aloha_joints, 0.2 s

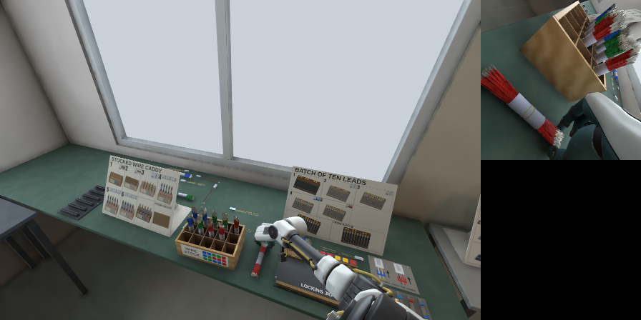R joints 0 40 76 59 -43 -53, 423 -501 797, 13 -22 -97, 87 49 0, 11, tips 15 28 125, 15 64 126, 7 44 72, -10 40 64, -22 40 58. Torso joints 448. Base. Head -40 32. Camera 59 -64 1573, 65 -55 -53, -64 -76 0
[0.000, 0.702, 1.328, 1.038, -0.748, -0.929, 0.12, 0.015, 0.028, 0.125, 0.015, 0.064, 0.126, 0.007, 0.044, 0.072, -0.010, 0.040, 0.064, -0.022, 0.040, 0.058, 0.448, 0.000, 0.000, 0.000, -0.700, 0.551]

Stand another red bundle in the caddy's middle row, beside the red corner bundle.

[0.000, 0.702, 1.329, 1.038, -0.748, -0.928, 0.00, 0.015, 0.032, 0.124, 0.015, 0.061, 0.125, 0.007, 0.044, 0.069, -0.010, 0.041, 0.062, -0.021, 0.040, 0.056, 0.448, 0.000, 0.000, 0.000, -0.698, 0.551]
